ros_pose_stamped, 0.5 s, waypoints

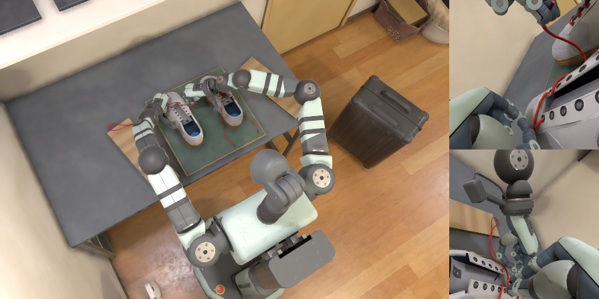R 589 -26 920, 8 19 -98, 63 75 20, 0, tips 11 34 106, 15 42 105, 5 37 57, -8 35 50. L 655 45 839, 14 -19 -97, -74 63 -23, 0, tips 15 -34 91, 16 -43 91, 5 -38 52, -8 -36 47. Base. Camera -30 280 2260, 27 -23 -94, -51 -86 6
right_pose: {position: {x: 0.5891, y: -0.0259, z: 0.9196}, orientation: {x: 0.337, y: 0.936, z: 0.105, w: 0.004}}
right_gripper: {position: 0.0000}
right_thumb: {thumb_x: 0.0113, thumb_y: 0.0338, thumb_z: 0.1059}
right_index: {index_x: 0.0155, index_y: 0.0416, index_z: 0.1050}
right_middle: {middle_x: 0.0050, middle_y: 0.0371, middle_z: 0.0567}
right_ring: {ring_x: -0.0085, ring_y: 0.0347, ring_z: 0.0503}
left_pose: {position: {x: 0.6555, y: 0.0455, z: 0.8391}, orientation: {x: -0.414, y: 0.902, z: -0.118, w: 0.023}}
left_gripper: {position: 0.0000}
left_thumb: {thumb_x: 0.0151, thumb_y: -0.0338, thumb_z: 0.0907}
left_index: {index_x: 0.0160, index_y: -0.0434, index_z: 0.0914}
left_middle: {middle_x: 0.0054, middle_y: -0.0376, middle_z: 0.0525}
left_ring: {ring_x: -0.0084, ring_y: -0.0359, ring_z: 0.0469}
base: {forward: 0.0000, left: 0.0000, turn_left: 0.000}

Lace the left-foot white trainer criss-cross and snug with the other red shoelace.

right_pose: {position: {x: 0.6430, y: -0.0579, z: 0.9197}, orientation: {x: 0.158, y: 0.977, z: 0.145, w: -0.002}}
right_thumb: {thumb_x: 0.0132, thumb_y: 0.0473, thumb_z: 0.1024}
right_index: {index_x: 0.0155, index_y: 0.0331, index_z: 0.1020}
right_middle: {middle_x: 0.0050, middle_y: 0.0372, middle_z: 0.0560}
right_ring: {ring_x: -0.0085, ring_y: 0.0347, ring_z: 0.0504}
left_pose: {position: {x: 0.6554, y: 0.0456, z: 0.8393}, orientation: {x: -0.414, y: 0.902, z: -0.118, w: 0.023}}
left_thumb: {thumb_x: 0.0161, thumb_y: -0.0425, thumb_z: 0.0855}
left_index: {index_x: 0.0179, index_y: -0.0364, index_z: 0.0874}
left_middle: {middle_x: 0.0054, middle_y: -0.0374, middle_z: 0.0525}
left_ring: {ring_x: -0.0084, ring_y: -0.0360, ring_z: 0.0469}
